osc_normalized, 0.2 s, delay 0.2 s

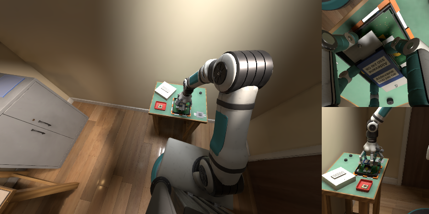R 513 183 75, 0 1 -100, 99 13 1, 97, tips 0 -56 147, 35 -11 146, 36 45 146, -34 43 146, -35 -11 146. Camera 6 209 834, 48 16 -86, 31 -95 0

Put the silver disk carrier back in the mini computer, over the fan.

[0.000, 0.003, -0.030, 0.000, 0.000, 0.000, -0.03, 0.000, 0.000, 0.000, 0.000, 0.000, 0.000, 0.000, 0.000, 0.000, 0.000, 0.000, 0.000, 0.000, 0.000, 0.000]
